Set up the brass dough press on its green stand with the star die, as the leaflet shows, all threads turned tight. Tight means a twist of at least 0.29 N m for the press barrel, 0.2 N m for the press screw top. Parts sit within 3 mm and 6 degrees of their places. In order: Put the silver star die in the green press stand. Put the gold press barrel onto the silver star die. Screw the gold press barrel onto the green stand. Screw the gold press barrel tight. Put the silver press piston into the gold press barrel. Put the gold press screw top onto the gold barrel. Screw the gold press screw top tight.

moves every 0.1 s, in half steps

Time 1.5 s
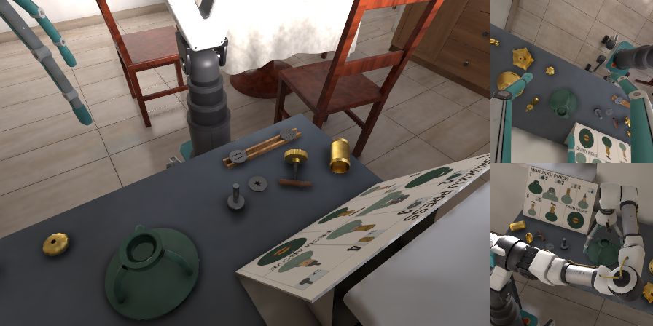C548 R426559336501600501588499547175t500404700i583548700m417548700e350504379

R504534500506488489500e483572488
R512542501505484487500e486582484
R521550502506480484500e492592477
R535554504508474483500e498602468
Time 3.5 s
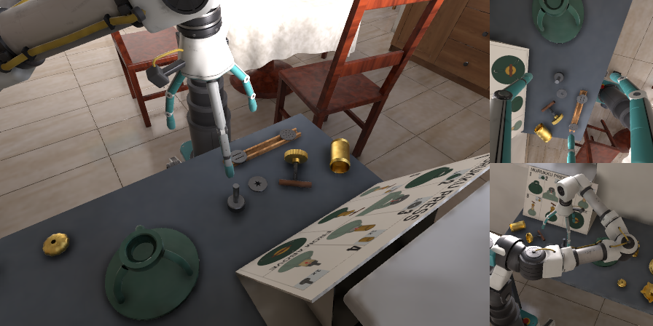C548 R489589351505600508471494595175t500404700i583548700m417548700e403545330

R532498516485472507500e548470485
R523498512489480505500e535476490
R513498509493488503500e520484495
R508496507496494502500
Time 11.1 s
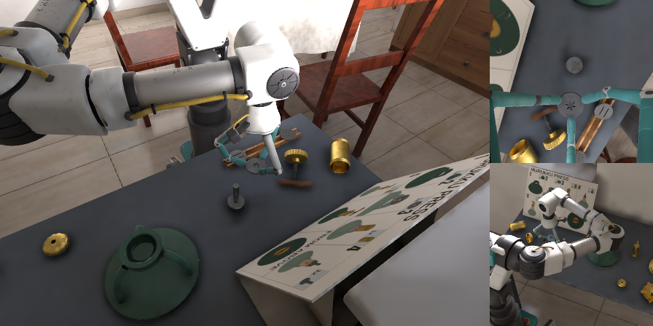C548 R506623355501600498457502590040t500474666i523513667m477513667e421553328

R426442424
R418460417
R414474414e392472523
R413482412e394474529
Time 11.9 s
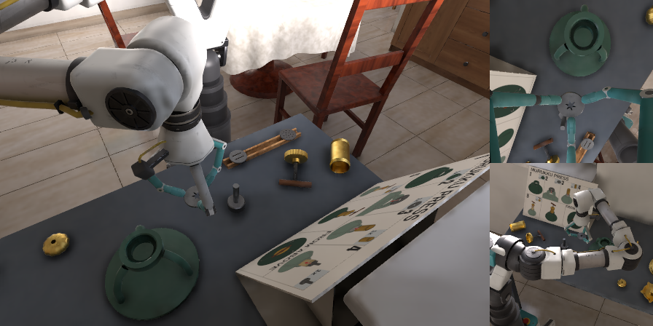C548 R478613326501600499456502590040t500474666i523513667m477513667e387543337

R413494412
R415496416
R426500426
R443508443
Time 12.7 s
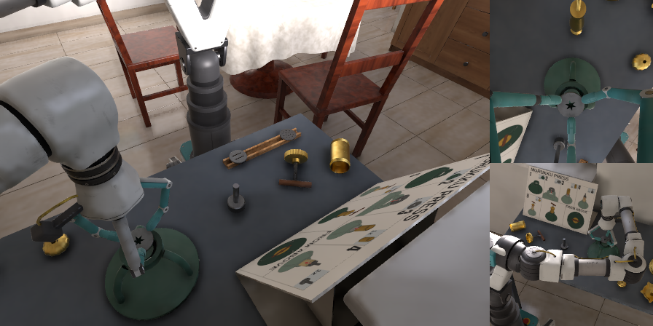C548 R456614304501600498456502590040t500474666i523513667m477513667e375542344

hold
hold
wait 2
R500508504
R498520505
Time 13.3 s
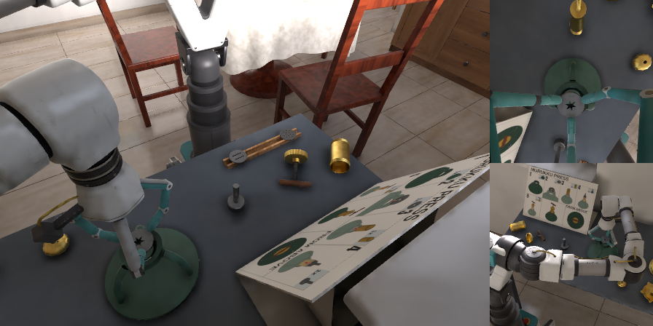C548 R456615304501600498457502590040t500474666i523513667m477513667e375542344

R497528503i493495496
R499526503
R501514502500500500500
hold
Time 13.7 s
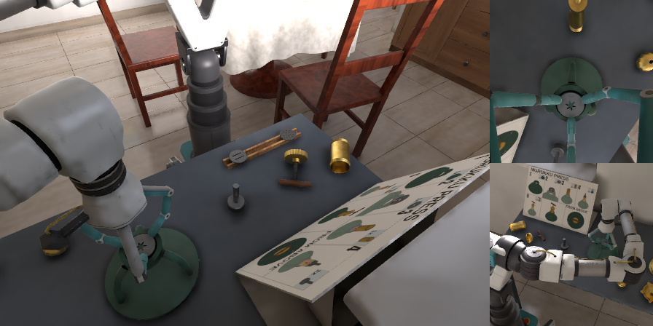C548 R456620304501600498456502590040t500474666i523513667m477513667e375544344

R501500502
R501498502
hold
Rt500504498i495496498m505496498
Rt500501499i498499499m502499499
Rt500499500i500501500m499500500
Rt500499500i501501500m499501500
Rt500498500i502501500m498501500
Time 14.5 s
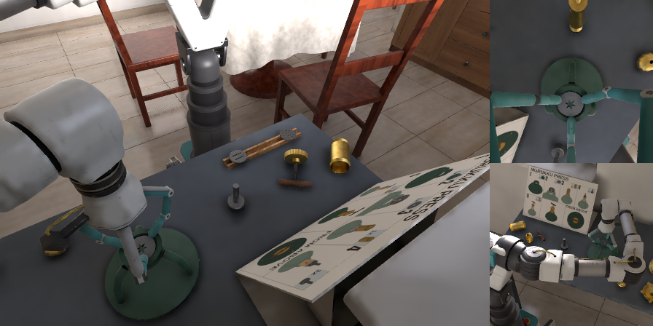C548 R456620304501600498456502590041t500473666i523514667m476513667e375544344

Rt500498500i503501500
Ri502501500m498501500
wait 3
R502496504
R502482504
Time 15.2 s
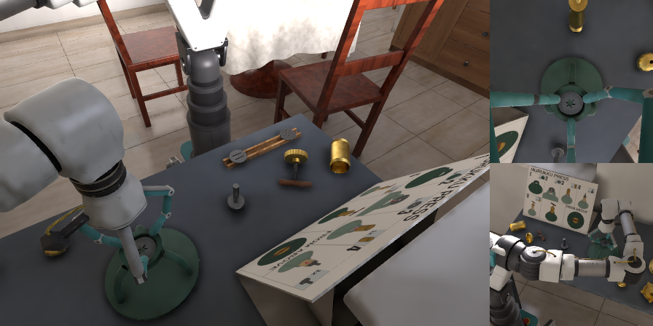C548 R456620304501600498457502590046t500471666i526515667m474515667e375544344

R502464504e496486502
R501442502t500499501e497476499
R501432502e499478498
R501448502t500499501
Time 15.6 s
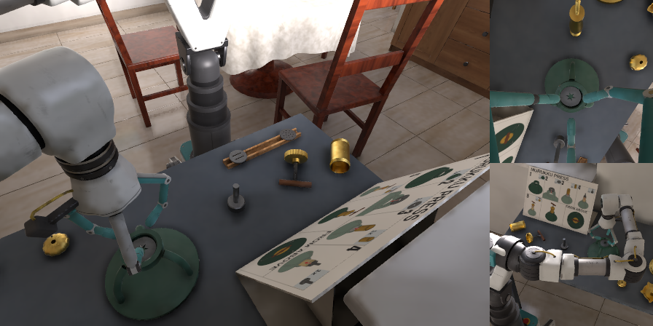C548 R456612304501600498457502590046t500471667i526515667m474515667e375541344

R501472502i501501501m499501501
hold
R502496504t500499500
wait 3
Rt500497504i502501503m498501503
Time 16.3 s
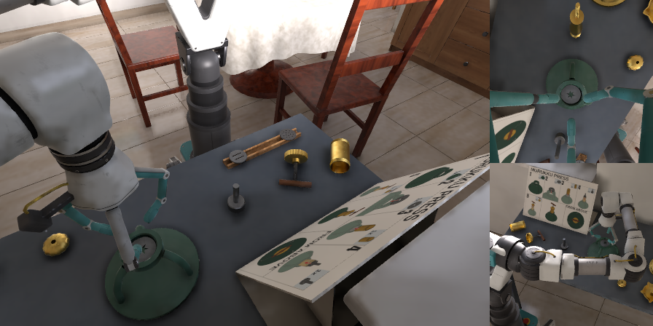C548 R456609304501600498457502590048t500470667i527515668m473515668e375540344

Rt500482518i514508517m486508517
Rt500459529i534520529m466520529
Rt500447525i541524526m459524526
Rt500458513i534520514m466520514
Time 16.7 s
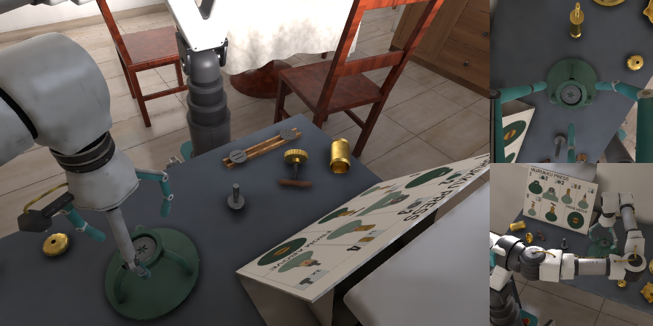C548 R456609304501600498457502590110t500437693i552530693m447530693e375540344

Rt500479503
Rt500492500i512506500m488507500
hold
Rm496502499
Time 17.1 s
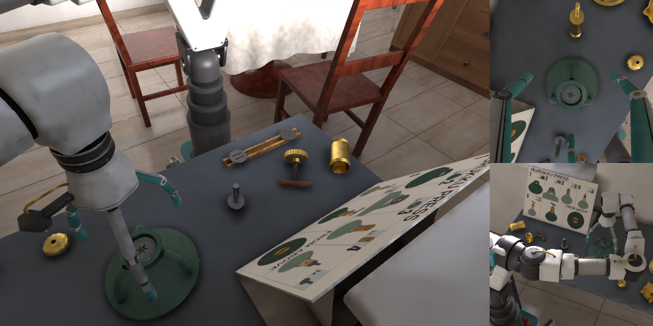C548 R456609304501600498456502590175t500404700i583547700m417548700e375540344

R509494509500498500500t500506500i493497500m506496500
R526486523500492500500t500512500i489494500m510494500
R552484542500486500500t500511500i490495500m510494500
R578490559500480500500t500511500i491495500m510495500
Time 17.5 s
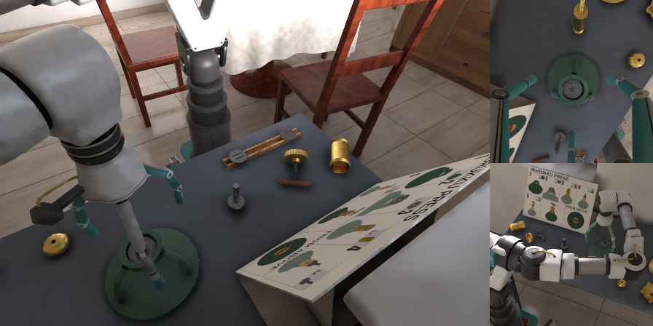C548 R459608306501600498454502589160t500414700i574543700m425543700e377540342

R595498573501478502500t500511500i490494500m510494500
R606504581501476502500t500511500i490494500m510494500
R609506584501474502500t500511500i490494500m510494500e581510461
R609508584500474500500t500511500i490494500m510494500e586508463
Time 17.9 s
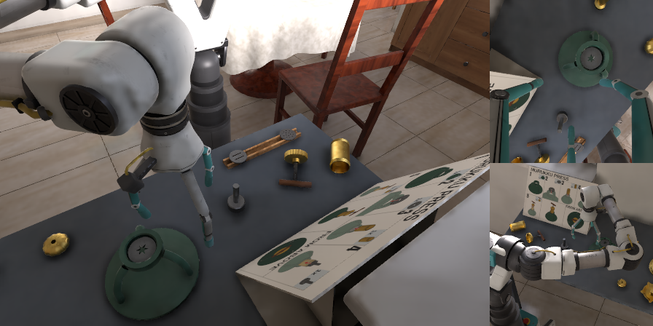C548 R475608318500600499442501582132t500427700i562536700m438536700e390542335

R607508585500474500500t500511500i490494500m510494500
R607510585500474500500t500503500i496497500m504497500
R609510584500474500500t500514500i483490500m518490500
R609510584502474499500t500503500i498499500m502499500
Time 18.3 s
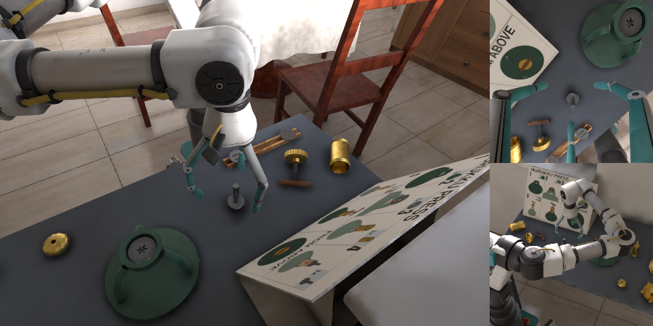C548 R497610334500600499429501570104t500440700i550529700m450528700e409544329

R607508585502474499500t500510499i488493499m512493499
R607508585502474499500t500495500i507504500m492504500
R607510585500474500500
R609510584500474500500m492505500e623506505
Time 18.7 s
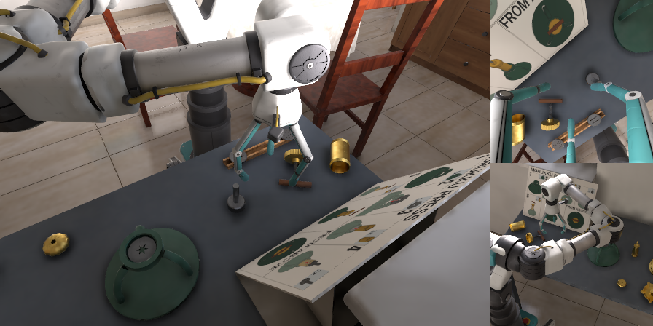C548 R514612347500600500419500559095t500444700i546526700m454526700e431546326

R609510584500474500500
R609508584499474498500
R607510585499474498500
R606512583502474499500
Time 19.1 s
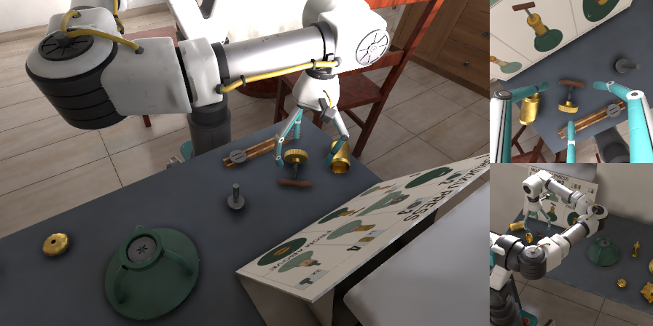C548 R535614363500600499410500544105t500441700i551529700m449529700e454547329

R606514581502474499500
R602518579502474499500
R586524568499478498500
R563532550499482498500
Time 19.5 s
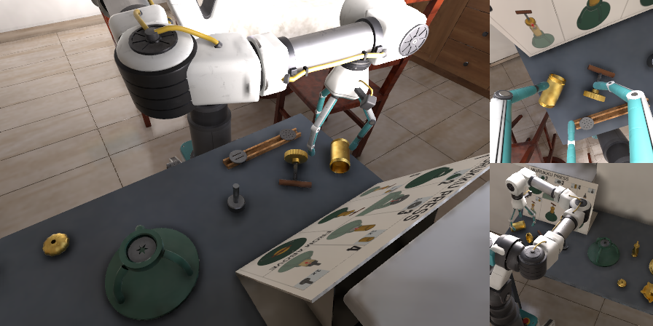C548 R552617375499600501405499531105t500441700i551529700m449529700e474549337

R536528530499488498500
R516516515
hold
hold
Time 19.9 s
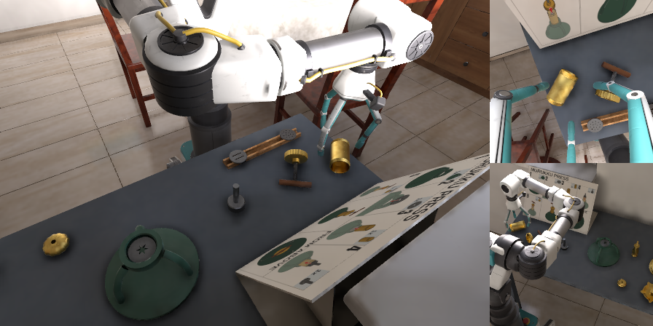C548 R558621380499600500403499524105t500441700i551529700m449529700e479551340

hold
Rt500496500i490494500m510494500
Ri484491500m515491500
Ri485492500m514492500
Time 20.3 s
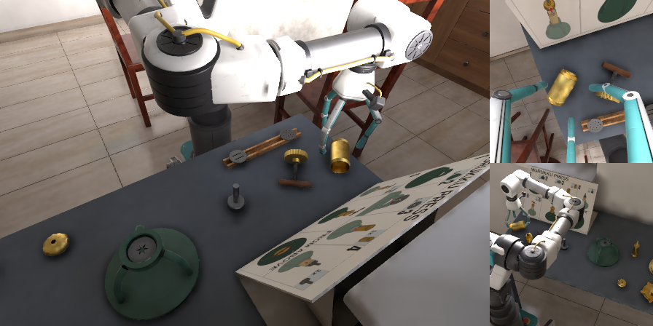C548 R558621380500600500403500524089t500437700i539522700m460523700e479551340

Ri487493501m512493501
Ri488493501m511494501
Ri488493500m511494501
Ri487493499m512493500
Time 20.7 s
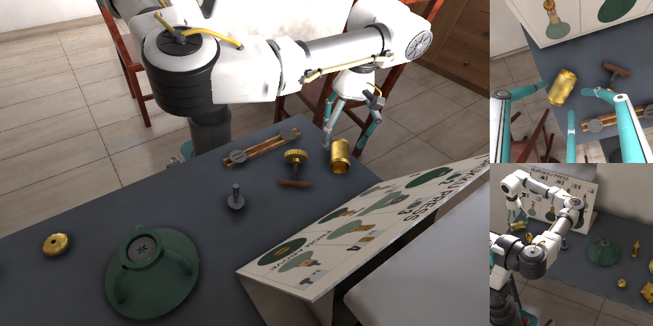C548 R558621380500600500403500524068t500437700i524514701m474515701e479551340

Ri490494499m512493499
Ri493496499m509495499
hold
hold
hold
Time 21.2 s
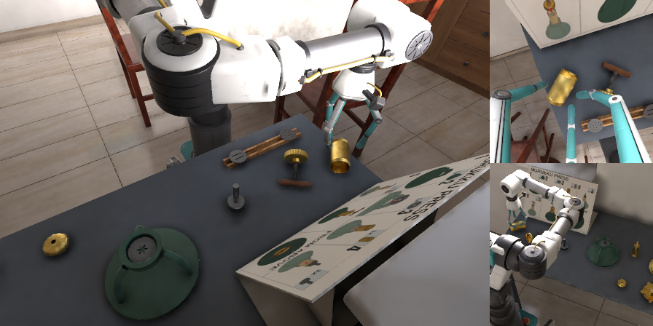C548 R558621380500600500403500524053t500437700i515509699m484509700e479551340

R502514504500498500500
R503530503
R503544503499498498500
R503546503499498498500
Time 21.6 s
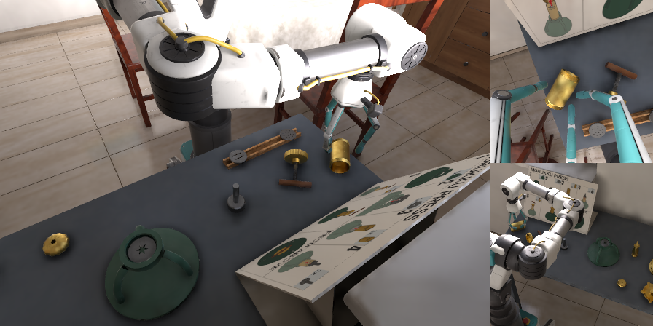C548 R558627380500600500403500523053t500437700i515509699m484509700e479553340

R502542504
R502536504
R500524504
R501510502
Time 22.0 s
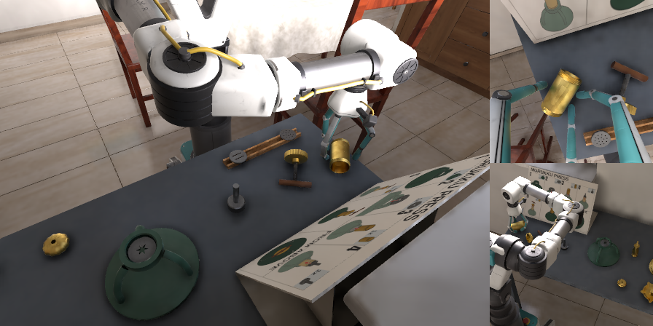C548 R559633380500600500403500523053t500437700i515509699m484509700e479556341

hold
hold
hold
Rt500520500
hold
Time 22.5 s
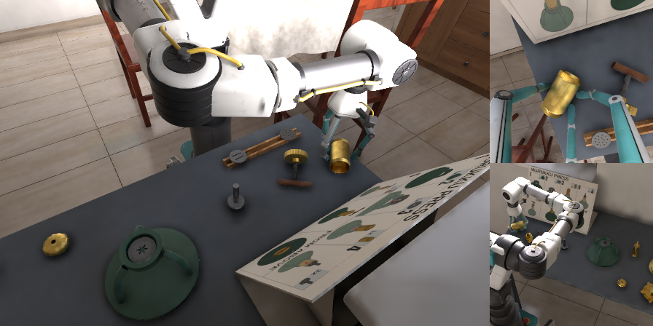C548 R559633380501600500403501523046t500447700i515509699m484509700e478556341

hold
Rt500513499
Rt500517498i500496500m501496499
Rt500519498i500495500m501494499
